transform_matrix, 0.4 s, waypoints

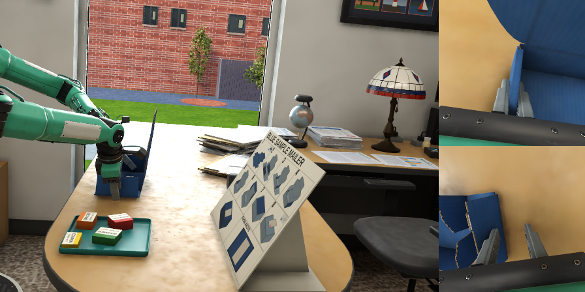R 596 -200 35, 15 35 -92, -3 -93 -36, 40. L 641 109 27, 68 -6 -73, -9 -100 -1, 9. Base. Camera 629 -1559 502, 19 96 -22, 98 -17 9
right matrix: 0.989 -0.034 0.146 0.596 -0.084 -0.932 0.354 -0.200 0.124 -0.362 -0.924 0.035; gripper: 0.040
left matrix: 0.725 -0.090 0.683 0.641 -0.070 -0.996 -0.057 0.109 0.685 -0.007 -0.729 0.027; gripper: 0.009
base: 0.000 0.000 0.000

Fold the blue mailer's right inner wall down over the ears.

right matrix: 0.989 0.005 0.148 0.601 -0.081 -0.819 0.568 -0.167 0.124 -0.574 -0.809 0.065
left matrix: 0.707 -0.093 0.701 0.643 -0.070 -0.996 -0.061 0.109 0.704 -0.006 -0.711 0.010; gripper: 0.007
